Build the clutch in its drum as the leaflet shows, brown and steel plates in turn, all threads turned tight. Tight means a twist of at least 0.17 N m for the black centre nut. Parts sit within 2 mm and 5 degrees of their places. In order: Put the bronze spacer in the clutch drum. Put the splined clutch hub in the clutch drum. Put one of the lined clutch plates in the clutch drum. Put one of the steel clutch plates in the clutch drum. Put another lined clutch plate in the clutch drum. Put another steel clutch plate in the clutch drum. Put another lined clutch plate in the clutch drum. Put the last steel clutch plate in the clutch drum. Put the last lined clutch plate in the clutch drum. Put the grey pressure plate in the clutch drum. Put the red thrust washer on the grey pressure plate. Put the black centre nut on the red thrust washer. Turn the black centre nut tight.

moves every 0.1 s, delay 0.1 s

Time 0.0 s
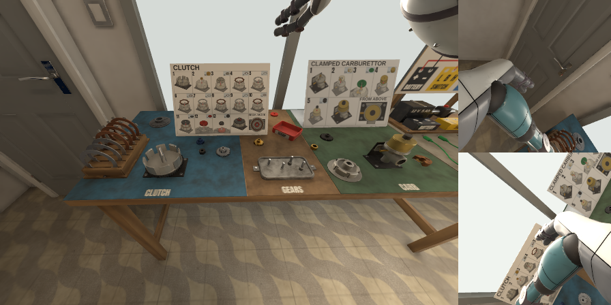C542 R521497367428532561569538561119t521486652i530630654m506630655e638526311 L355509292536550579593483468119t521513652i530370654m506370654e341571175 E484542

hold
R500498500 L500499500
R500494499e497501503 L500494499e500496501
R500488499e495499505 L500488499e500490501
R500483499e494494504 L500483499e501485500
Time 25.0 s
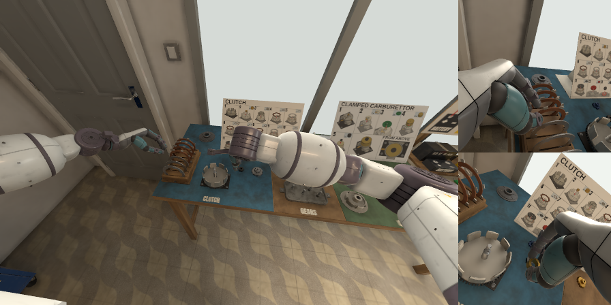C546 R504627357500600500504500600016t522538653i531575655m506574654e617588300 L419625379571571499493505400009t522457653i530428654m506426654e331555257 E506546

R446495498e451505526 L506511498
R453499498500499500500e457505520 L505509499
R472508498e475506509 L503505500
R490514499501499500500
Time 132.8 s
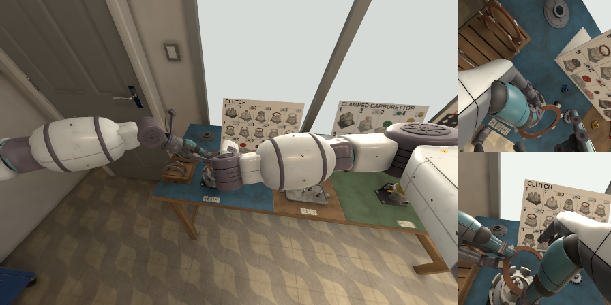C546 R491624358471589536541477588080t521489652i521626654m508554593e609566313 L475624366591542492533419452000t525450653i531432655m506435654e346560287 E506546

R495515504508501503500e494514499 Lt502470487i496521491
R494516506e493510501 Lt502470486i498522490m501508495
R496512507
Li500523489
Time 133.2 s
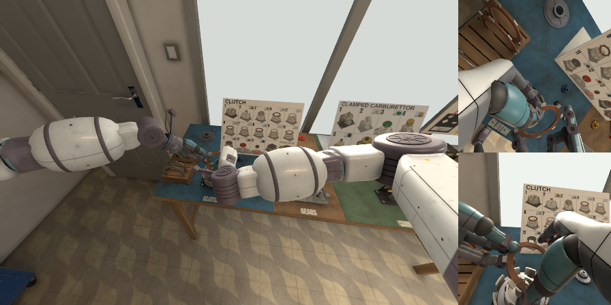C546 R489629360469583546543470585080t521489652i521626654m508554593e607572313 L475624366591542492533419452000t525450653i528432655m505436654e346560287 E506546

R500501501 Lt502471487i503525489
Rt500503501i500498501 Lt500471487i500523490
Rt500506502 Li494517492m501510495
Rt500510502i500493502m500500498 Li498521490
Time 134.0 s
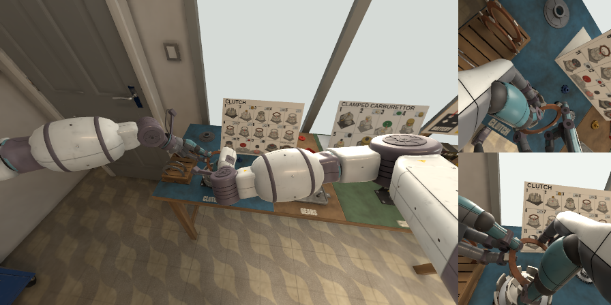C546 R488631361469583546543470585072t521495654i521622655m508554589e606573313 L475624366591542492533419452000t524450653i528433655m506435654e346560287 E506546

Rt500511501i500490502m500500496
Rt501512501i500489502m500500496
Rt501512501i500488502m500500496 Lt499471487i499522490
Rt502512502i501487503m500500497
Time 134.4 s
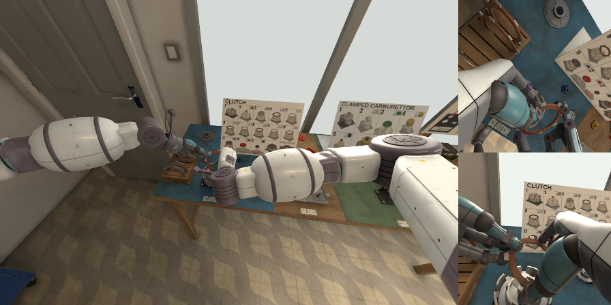C546 R488631361469583546543470585069t520497653i521621655m508554584e606573313 L475624366591542492533419452000t525450653i530432655m506435654e346560287 E506546

Rt501510502i501491502
Rt501503501i500498501m500500501 Li503525488m500509496
Rt501500500i500501500m500500502
Rt501499500i500501500
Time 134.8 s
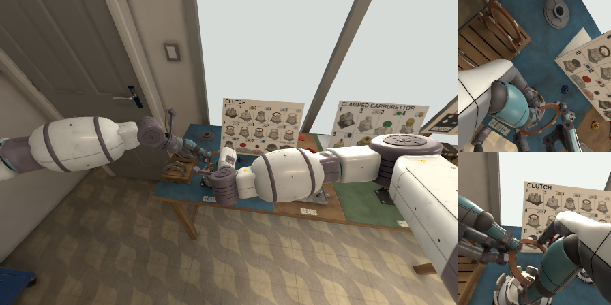C546 R488631361469583546543470585069t520497654i521620656m509554582e606573313 L475624366591542492533419452000t523450653i527432655m506435654e346560287 E506546

Rt500499500i500501500 Lt497470487i498521491m501507497
Rt500499500i500501500 Lt496470486i497519491
Rt500497500i500502499 Li495517492
Rt500497500i500502499 Lt497469486i494516493m501509495
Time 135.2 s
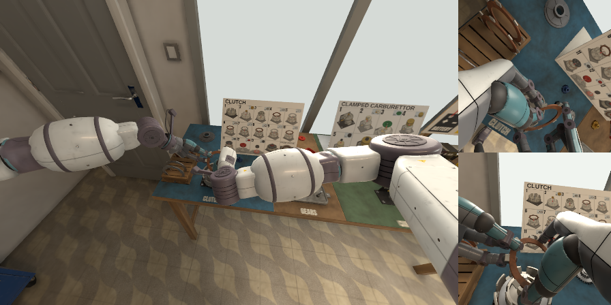C546 R488631361469583546543470585073t520495653i521623655m508554584e606573313 L475624366590542492533419452000t525451653i535434655m506434654e346560287 E506546

Rt501498500i501503499 Li496519492
Ri501505499 Li499521490
hold
Ri500505498
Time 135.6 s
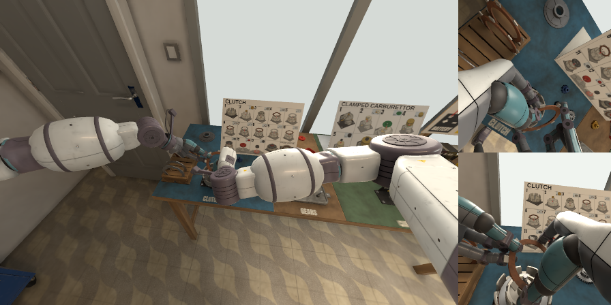C546 R488631361469583546543470585077t521490653i521622655m508554584e606573313 L475624366591542492533419452000t521451653i529433655m506433655e346560287 E506546

Ri500503499 Li496517492m500512494
Rt500501500 Lt501470486i496515493
Rt500502501 Lt502470487i497517493
Ri500501500 Li499519491
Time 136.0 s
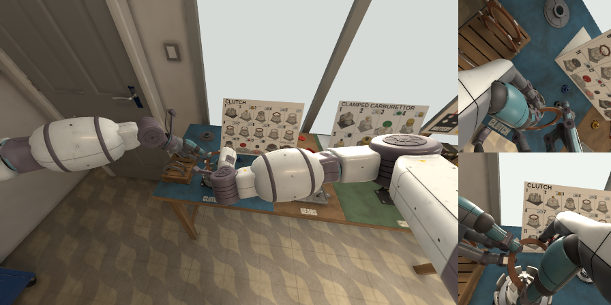C546 R488631361469583546543470585078t521490653i522625654m508554584e606573313 L475624366591542492533419452000t520451653i530434654m505432655e346560287 E506546

hold
R500500501498499501500t500503501i500499500
R500499501497498501500 Lt503470486i497516493
R501499501497498501500
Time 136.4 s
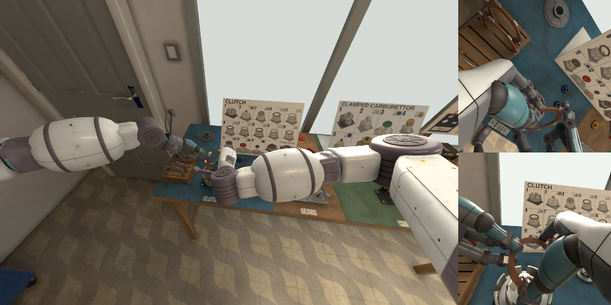C546 R488631361468584545543471585077t520492653i522625654m508554584e607573313 L475624366591542492533419452000t520451653i533435654m505432655e346560287 E506546

R501499500i499499500
Li497518492
Rt500502500
Rt501499500i500497501m500500509
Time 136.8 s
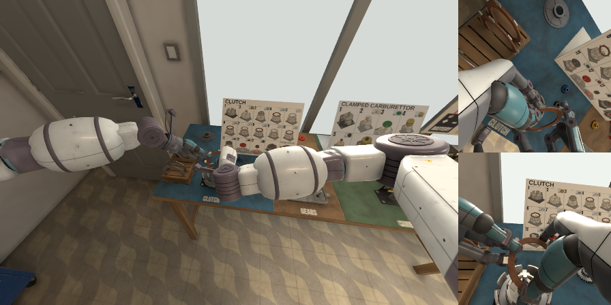C546 R488631361467584542542473587076t520492653i521624654m508554584e608572312 L475624366591541492533419452000t520451653i531434654m505432655e346560287 E506546

Rt501498499i500494500
Rt501498500m500501507
hold
Ri500496500 Lt504470487i498520491
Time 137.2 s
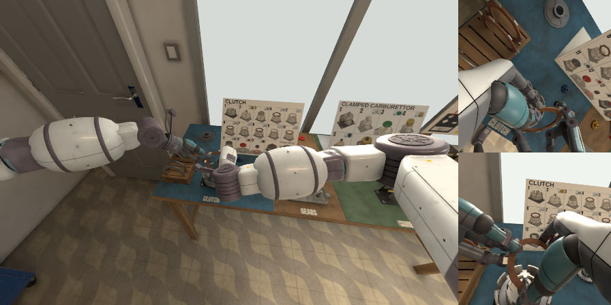C546 R488631361467584542542473587076t521490653i521618655m508554592e608572312 L475624366591541492533419452000t520451653i530434654m505433655e346560287 E506546

Ri500494500
Ri500494500
Ri500499500 Li504523489
Rt501508502i501496501m500500499
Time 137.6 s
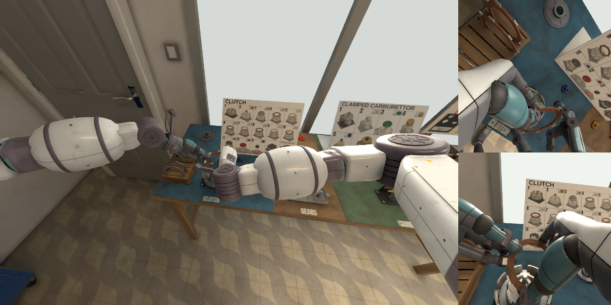C546 R488631361467584542542473587075t521488652i521612654m509554593e608572312 L475624366591542492533419452000t519451653i525434654m505433655e346560287 E506546

Rt500514503i501490501m500500496
Rt500517504i501485501 Li501520491
Rm500500496
Rt500516503i501485501m500500496
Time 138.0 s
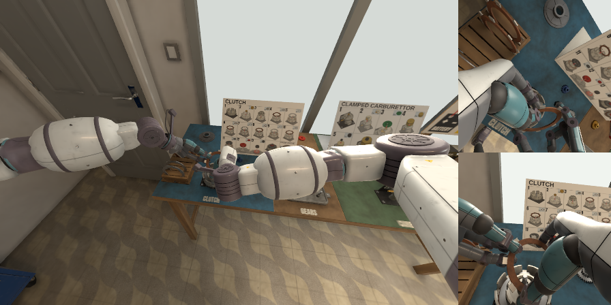C546 R488631361467584542542473587071t521491653i521612655m509555589e608572312 L475624366591542492533419452000t520451653i528434654m505433655e346560287 E506546

Rt501516503m500500496
Rm500500496
R500500500t501509500i501491499m500500496
Rt501508499i501492499m500500496 Lt507469486i501517492m502515493
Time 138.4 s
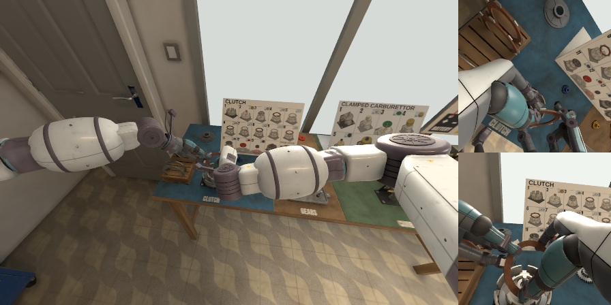C546 R489631361466585542542474587055t521503656i522602655m509555585e608572312 L475624366590542492533419451000t518452653i528436654m505431655e346560287 E506546

Rt501509499i501491499m500500496
Rt501509499i501490499m500501497 Li499514493
Rt500509499i501490499 Lt507468486i495509496m501516492
Rt500502500i500498501m500500501
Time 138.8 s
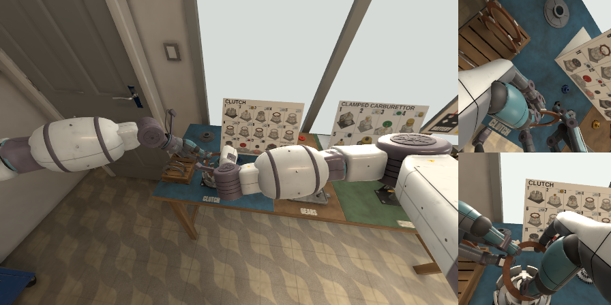C546 R489630361466585542542474587043t522511655i522596654m509555580e609571312 L475624366590542491533419451000t518452653i534439653m506430655e346560287 E506546

Rt499486501i499515503m500499507 Lt509469487i497514494
Rt500478500i499530501m500499511 Li499517492
Rt500481499i500530498m500501509
Rt499481496m500500507
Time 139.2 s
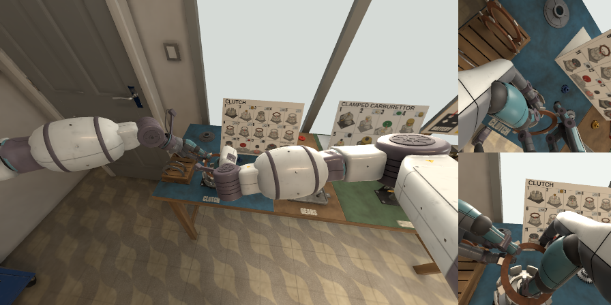C546 R489630361467584542542474587056t522505656i521609657m509554586e608572312 L475624366591542492533419452000t518451653i530435654m507432655e346560287 E506546

Rt498483495i500506498
R499503498501501499500t498483495 Lt509469486i496516493
R498504498504502499500
Rt499498499 Lt507472487i497512495m500515492
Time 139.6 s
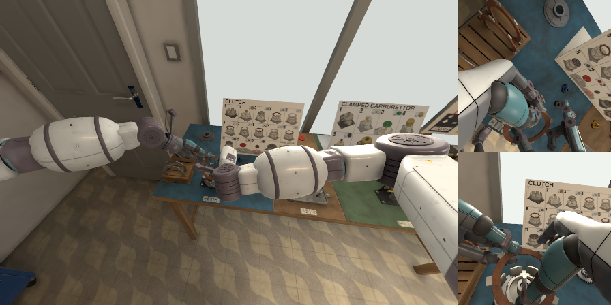C546 R489631361467584543542473586081t522487652i522623655m509554593e608572312 L475624366591542491533419452000t521448652i532439653m507433655e346560287 E506546

R499502500502500499500t498501500i500504499
Rt498502501 Li500513493m499517491
Rt498506501i500499500
Rt499508501i500495500 Li500512494m501516492
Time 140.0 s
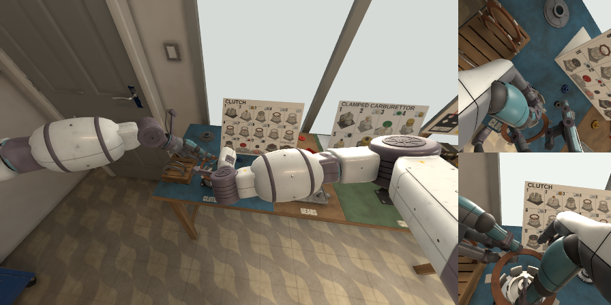C546 R488631361468583546543470585082t522487652i521625654m509554593e606573313 L475624366591542492533419451000t522447652i529439653m506432655e346560287 E506546

Rt500505501i500495500 Lt503475489m504510495
Rt499503500i500496499 Lt501480491i496517493m503508496
R501500500500500500500i500495500 Lt500482492i496518492m502511494
Ri500494500
